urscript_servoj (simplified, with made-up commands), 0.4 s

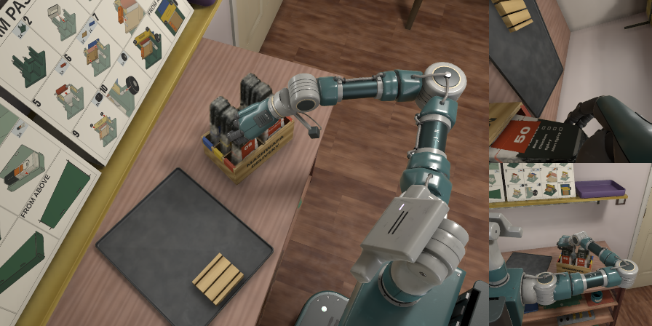R joints 87 83 -87 116 92 -39 -52, 534 -268 229, 58 -15 -80, 30 95 4, 47, tips 14 14 125, 24 76 126, 6 75 125, -10 43 56, -22 41 51. Torso joints 690. Base. Camera 175 280 1317, 25 -38 -89, -87 -49 -4
servoj([1.5242, 1.4415, -1.5146, 2.0329, 1.5976, -0.6766, -0.9012])
rq_move(130)
set_thumb([0.014, 0.014, 0.125])
set_index([0.024, 0.076, 0.126])
set_middle([0.006, 0.075, 0.125])
set_ring([-0.010, 0.043, 0.056])
set_little([-0.022, 0.041, 0.051])
set_torso([0.690])
set_base([0.000, 0.000, 0.0000])

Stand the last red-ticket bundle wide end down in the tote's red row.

servoj([1.5367, 1.4395, -1.5014, 2.0326, 1.6082, -0.7015, -0.8977])
rq_move(103)
set_thumb([0.015, 0.008, 0.124])
set_index([0.024, 0.084, 0.126])
set_middle([0.006, 0.083, 0.125])
set_ring([-0.010, 0.042, 0.056])
set_little([-0.022, 0.040, 0.052])
set_base([0.000, 0.000, 0.0005])
